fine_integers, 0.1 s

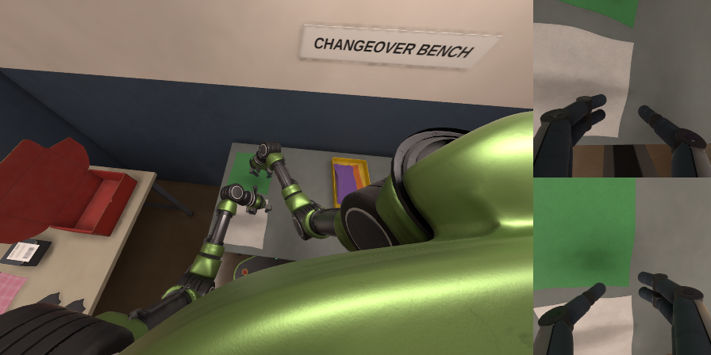R 538 -180 123, -6 -14 -99, -41 -90 15, 44, tips 0 -31 146, 12 30 147, -12 30 146. L 352 -95 123, -6 -14 -99, -42 -90 15, 44, tips 0 31 145, 12 -30 147, -12 -30 147. Base. Head -22 62. Camera 93 -24 982, 43 -17 -88, -37 -93 0
53768,-17986,12285,29252,-6429,-415,4407,0,-3134,14576,1151,2988,14691,-1152,2980,14643,35216,-9452,12288,29224,-6460,-403,4365,0,3086,14536,1152,-2961,14656,-1151,-3016,14675,0,0,0,-3825,10830

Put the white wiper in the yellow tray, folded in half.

51327,-13601,10807,29704,-6798,-324,4407,0,-3140,14571,1152,3000,14685,-1151,2992,14636,32978,-4826,10832,29676,-6829,-314,4426,0,3150,14529,1151,-2973,14650,-1151,-3027,14668,6,6,3,-3825,10830
